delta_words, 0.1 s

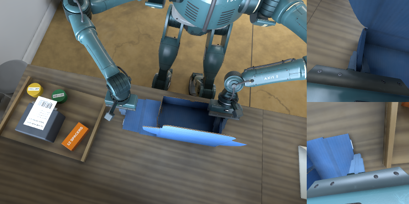R -102 813 269, -3 99 -10, -99 -1 17, 0. L 267 801 190, -10 76 -64, -99 1 17, 9. Base. Camera 828, 2 93 36, 100 -2 0

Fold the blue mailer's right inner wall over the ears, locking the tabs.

R right 4 up 11 near 1 tipnear 1 tipright 2 L right 1 down 10 away 1 tipnear 1 close 9 B500500500
